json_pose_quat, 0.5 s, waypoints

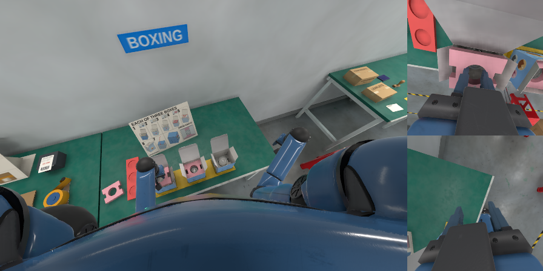R 384 -503 257, 18 -17 -97, -77 -64 -3, 60. L 312 222 184, 0 1 -100, 21 -98 -1, 29. Base. Camera 96 -8 991, 50 -6 -87, -12 -99 0
{"right": {"position": [0.384, -0.503, 0.257], "rotation": [0.039, 0.897, -0.424, 0.120], "gripper": 0.060}, "left": {"position": [0.312, 0.222, 0.184], "rotation": [0.003, -0.994, -0.105, 0.000], "gripper": 0.029}, "base": [0.000, 0.000, 0.000]}

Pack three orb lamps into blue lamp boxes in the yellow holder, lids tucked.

{"right": {"position": [0.384, -0.502, 0.257]}, "left": {"position": [0.311, 0.222, 0.174], "rotation": [-0.002, -0.994, -0.105, 0.000], "gripper": 0.035}}
